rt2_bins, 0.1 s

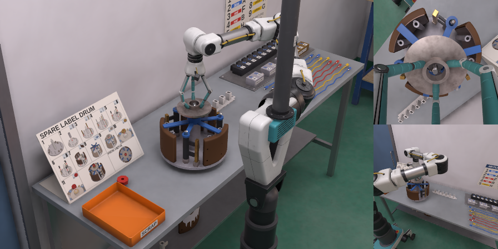R 471 -191 260, 0 0 -100, 97 24 0, 48, tips 0 -30 199, 27 15 199, -26 16 199. Base. Camera -716 1336 1463, 52 -65 -56, -78 -63 1

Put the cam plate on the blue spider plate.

0 128 128 126 129 127 128 206 128 128 128 128 128 128 128 128 128 128 128 128
